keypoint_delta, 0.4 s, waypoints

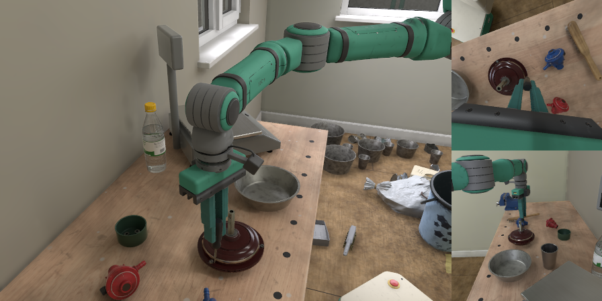R -18 502 541, 1 100 0, -69 1 -72, 17. Camera 637, 0 50 87, 100 -1 0

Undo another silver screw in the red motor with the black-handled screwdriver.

R498500498503500470498500528
